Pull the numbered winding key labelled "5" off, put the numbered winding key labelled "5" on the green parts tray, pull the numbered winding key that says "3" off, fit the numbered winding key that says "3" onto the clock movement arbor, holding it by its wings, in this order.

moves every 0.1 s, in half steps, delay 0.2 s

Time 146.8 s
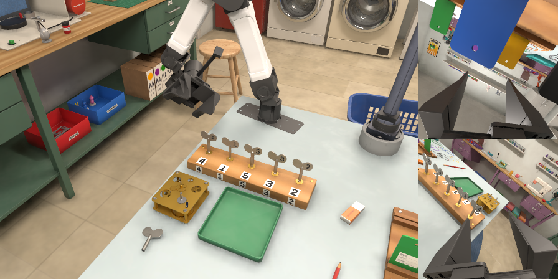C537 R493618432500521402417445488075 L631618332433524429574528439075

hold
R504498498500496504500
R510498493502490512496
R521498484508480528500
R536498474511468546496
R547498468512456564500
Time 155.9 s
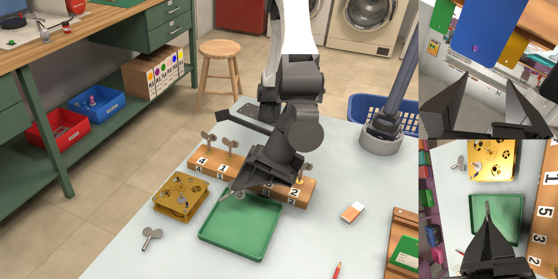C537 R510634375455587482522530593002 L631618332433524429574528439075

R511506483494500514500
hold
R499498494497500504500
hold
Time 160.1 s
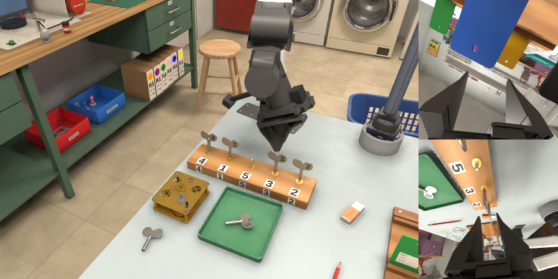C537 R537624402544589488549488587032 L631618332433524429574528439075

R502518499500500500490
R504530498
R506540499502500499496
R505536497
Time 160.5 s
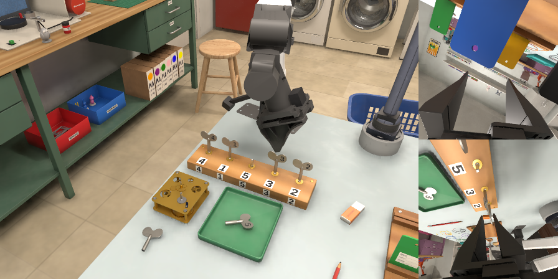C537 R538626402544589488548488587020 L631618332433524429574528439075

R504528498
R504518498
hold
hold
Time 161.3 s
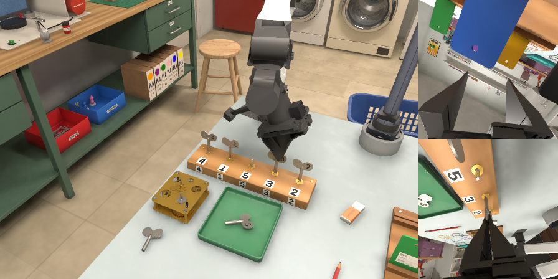C537 R538632401544589488548488587002 L631618332433524429574528439075

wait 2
R501498502
R501494502
R501486502
R501478502
R503464501
R499454498
R500458500
R503472501
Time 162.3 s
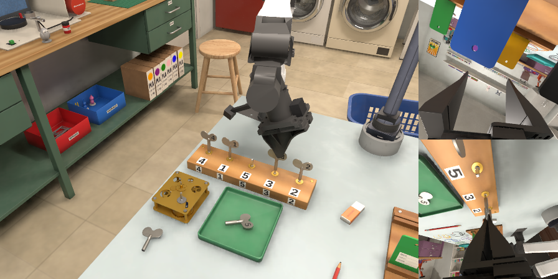C537 R538629401544589489548487587002 L631618332433524429574528439075

R502484504
hold
hold
hold
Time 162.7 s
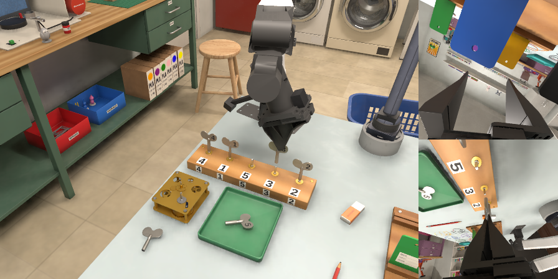C537 R539625401544589489548487587002 L631618332433524429574528439075

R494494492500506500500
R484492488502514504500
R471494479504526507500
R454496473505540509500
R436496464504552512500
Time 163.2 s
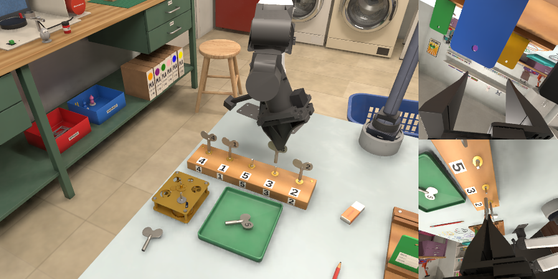C537 R537624400542590487553487584002 L631618332433524429574528439075

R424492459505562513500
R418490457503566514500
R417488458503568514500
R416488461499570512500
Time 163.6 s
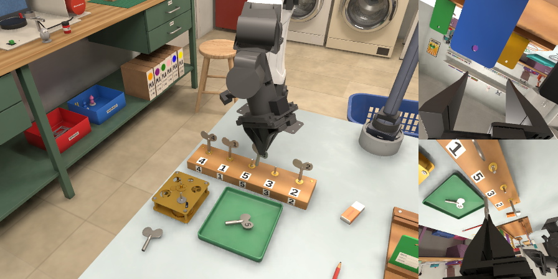C537 R526623394530593478579489560002 L631618332433524429574528439075

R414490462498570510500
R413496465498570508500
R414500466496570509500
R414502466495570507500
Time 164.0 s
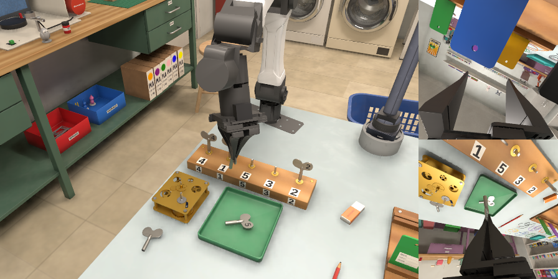C537 R510622387511595470598495519002 L631618332433524429574528439075

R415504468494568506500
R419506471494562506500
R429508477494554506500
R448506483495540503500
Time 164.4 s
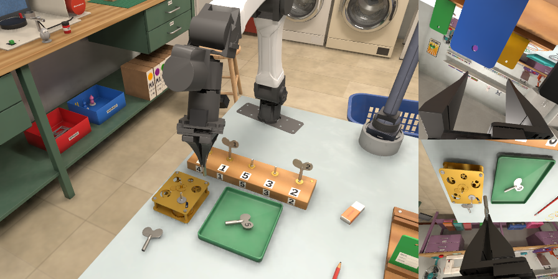C537 R495622381493594467597498475002 L631618332433524429574528439075

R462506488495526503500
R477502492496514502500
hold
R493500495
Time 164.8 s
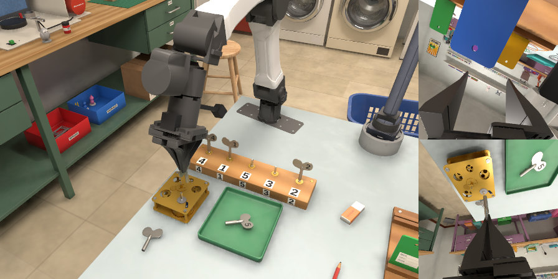C537 R487624379484593468588499453002 L631618332433524429574528439075

R494500497
R494502497
R493506495491502505500
R493512490484502508500
R494516492479502511500
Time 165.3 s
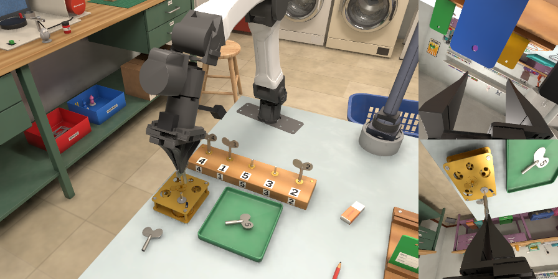C537 R486624379483593467588499452002 L631618332433524429574528439075

R494510494479502511500
R495500496484502508500
hold
hold
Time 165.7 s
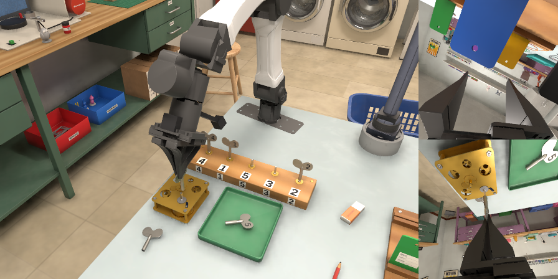C537 R485627377477587457587499451002 L631618332433524429574528439075

R501498502
hold
hold
R497498499
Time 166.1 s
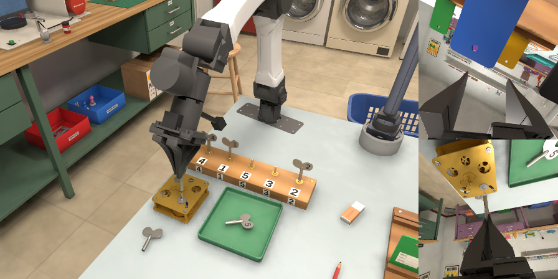C537 R485627377476586455587499451002 L631618332433524429574528439075

R496500497
R496504497
R497508499
R500512500
R499512498
R496510497
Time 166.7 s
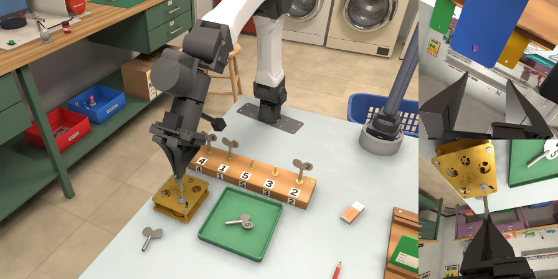C537 R485628377476586455587499451002 L631618332433524429574528439075

R497512499
R500514500
R498512501
hold
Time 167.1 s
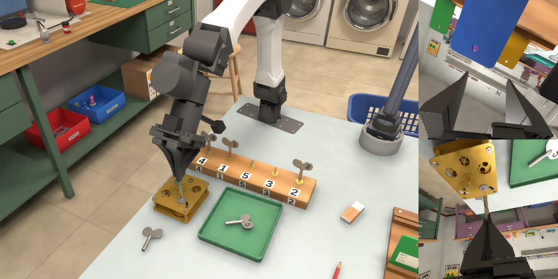C537 R485629376475586455587499451002 L631618332433524429574528439075

hold
R500512500
R500516500
R498522501
R500528500
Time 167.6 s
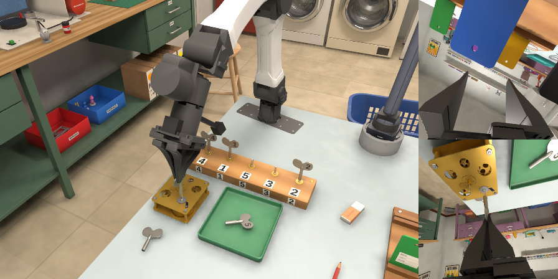C537 R485630376475586455587499451002 L631618332433524429574528439075

R499534503501502497500
R503536501
R504536503504500495500
R501536506
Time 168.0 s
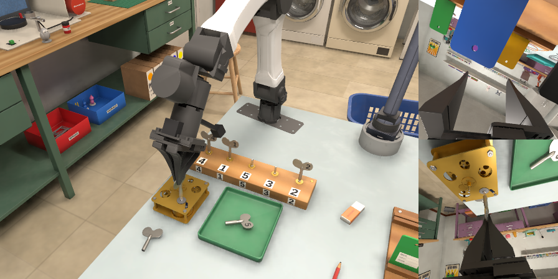C537 R484631376475585454587499451002 L631618332433524429574528439075

R505532504504500495500
R505532504
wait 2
R505526504
R505518504504500495519
R503516505
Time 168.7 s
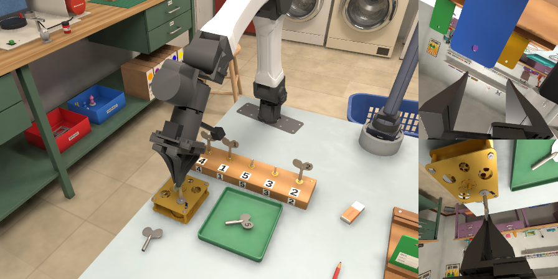C537 R484632376475585453587499451002 L631618332433524429574528439075

R503512505504500495511
R499506503
R500498500
R502488504
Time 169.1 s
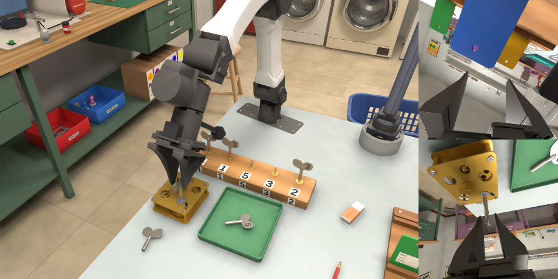C537 R485632376476585454587498451026 L631618332433524429574528439075

R505478509
R509450518
R511420526
R512400530
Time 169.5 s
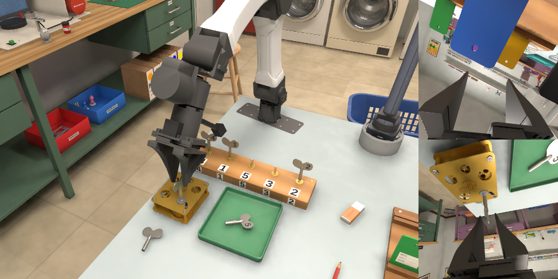C537 R485631377477586455587498451026 L631618332433524429574528439075

R512400532
R512422527
R511448521
R508474511
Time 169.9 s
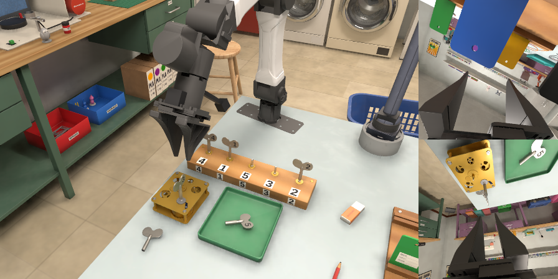C537 R487616382476586455587498451026 L631618332433524429574528439075

R506486506
hold
hold
hold
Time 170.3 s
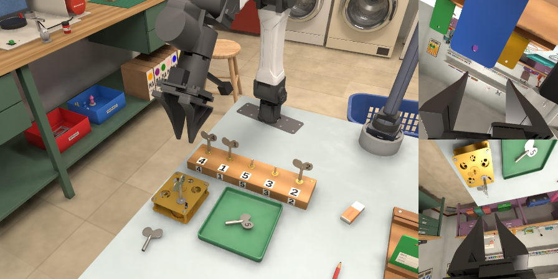C537 R489610385477587456587498451026 L631618332433524429574528439075

hold
hold
hold
hold
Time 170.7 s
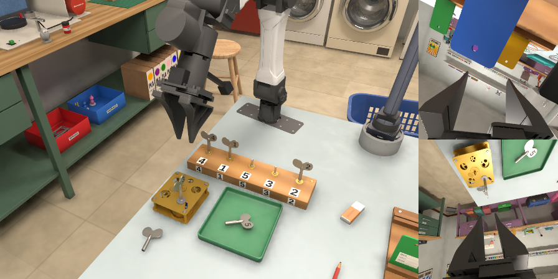C537 R489610385477587456587498451026 L631618332433524429574528439075

hold
hold
hold
hold
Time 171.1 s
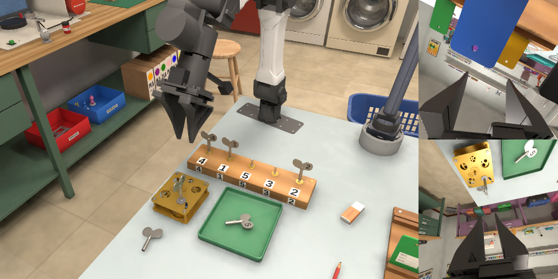C537 R489610385477587456587498451026 L631618332433524429574528439075

done
